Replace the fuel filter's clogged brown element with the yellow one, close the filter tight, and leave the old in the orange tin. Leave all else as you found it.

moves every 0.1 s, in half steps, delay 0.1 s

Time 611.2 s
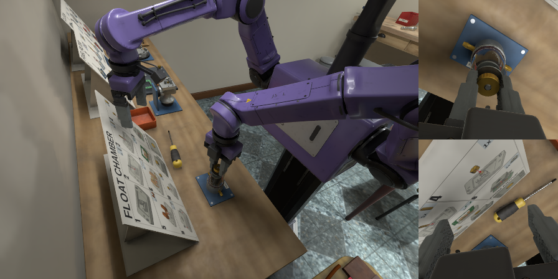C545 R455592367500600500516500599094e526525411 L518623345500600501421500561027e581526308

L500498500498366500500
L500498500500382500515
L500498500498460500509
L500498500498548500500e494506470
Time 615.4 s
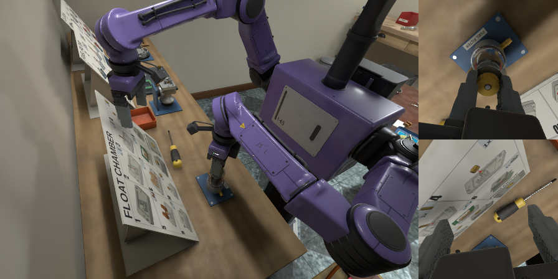C545 R455592367500600500516500599094e526525411 L518622345500600500467500406027e568577279

L502498502500366500500e510448502
L502498502500366500500
L502498502500366500500
L502498502500366500500e512440512
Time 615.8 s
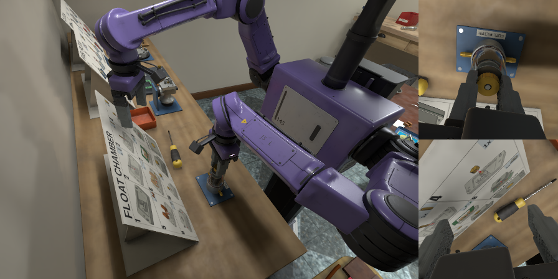C545 R455592367500600500516500599094e526525411 L518622345500600500548500412027e570567279

L502498502500366500500
L502498502500366500500e512446518
L502498502500366500500
L502498502500366500500e512444526
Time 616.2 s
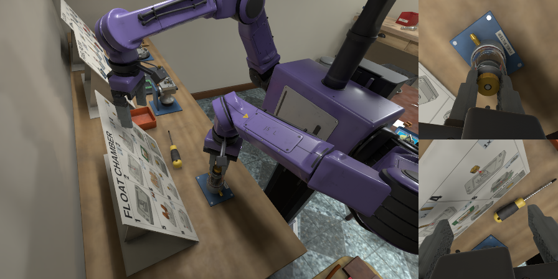C545 R455592367500600500516500599094e526525411 L518622345500600500597500476027e572556282

L502498502500366500500
L500498502500366500500e512446532
L500498502500366500500
L500498502500366500500e514446540
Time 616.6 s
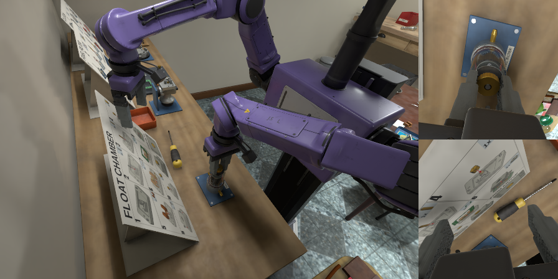C545 R455592367500600500516500599094e526525411 L518622345500600500583500556027e575546287

L500498502500364500500
L500498502500364500500e516448548
L500498502500366500500
L500498502500366500500
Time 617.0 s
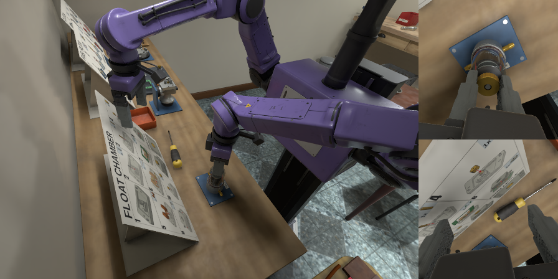C545 R455592367500600500516500599094e526525411 L518622345500600500513500599027e577536295

L500498502500366500500e518456560
L500498502500366500500
L500498502500366500500
L500498500500366500500e518466570
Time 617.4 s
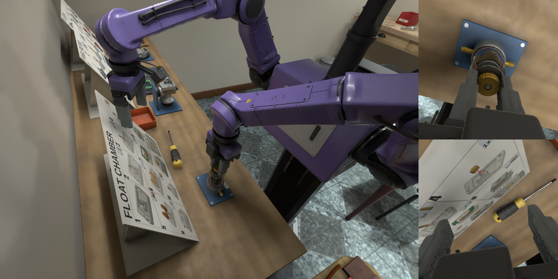C545 R455592367500600500516500599094e526525411 L518622345500600500436500576027e581528305

L500498500500366500500
L500498500500366500500
L500498500498382500514e514482566
L500498500498460500509
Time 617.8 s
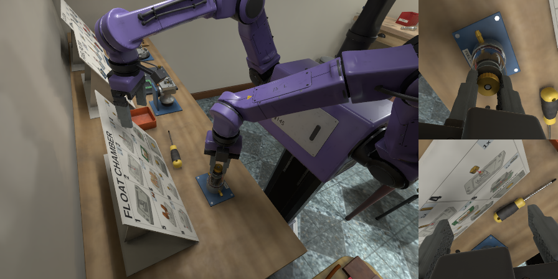C545 R455592367500600500516500599094e526525411 L518622345500600501400500504027e584522318

L500498500498548500500
L500498500500610500500
L500498500500632500500e484524424
L502498500500636500500
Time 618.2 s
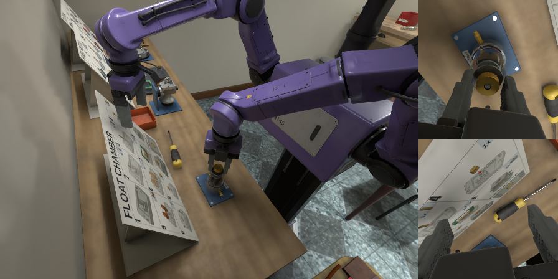C545 R455592367500600500516500599094e526525411 L518622345500600500404500529036e584523318

L500500500500636500500
L500500500500634500500e482540430
L500500500500634500500
L500500500500634500500e482550434
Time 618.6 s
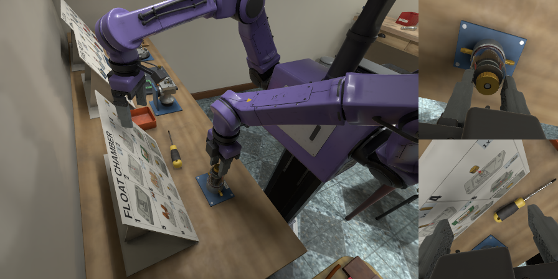C545 R455592367500600500516500599094e526525411 L518622345500600500458500591036e581528305

L500500500500634500500
L500500500500634500500e482554444
L500500500500634500500
L500502500500634500500e482556454
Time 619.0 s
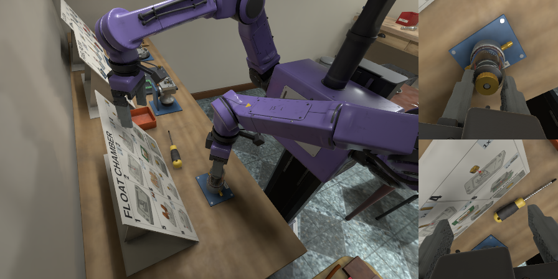C545 R455592367500600500516500599094e526525411 L518622345500600500539500592036e577537294

L500502500500634500500
L500500500500632500500e484558464
L500500500500632500500
L500500500500634500500e486558472
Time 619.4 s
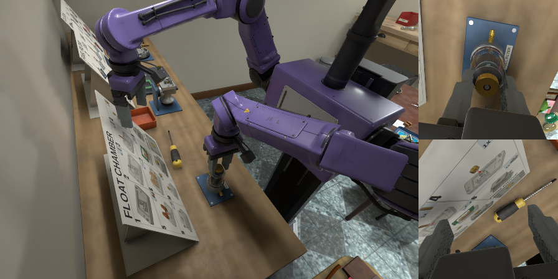C545 R455592367500600500516500599094e526525411 L518622345500600500594500533036e574547286

L500500500500634500500e486560474
L500500500500634500500
L500500500500634502500e488558482
L500500500500634502500
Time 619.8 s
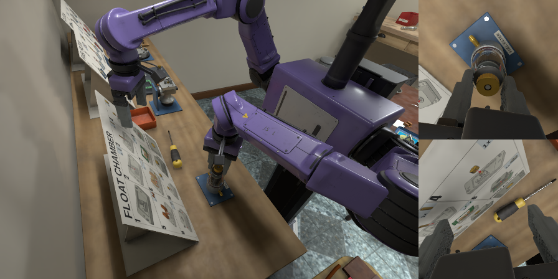C545 R455592367500600500516500599094e526525411 L518622345501600500588500452036e572558282

L500500500500634500500e490560486
L500502500500634500500
L500502500500634500500e488562494
L500502500500634500500
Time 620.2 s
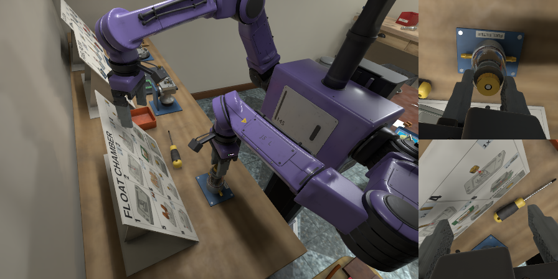C545 R455592367500600500516500599094e526525411 L518622345500600500523500403036e570568279

L502500500500634500500e490558500
L502500500500634500500
L500500500500626500500e490558506
L500500500500588500500
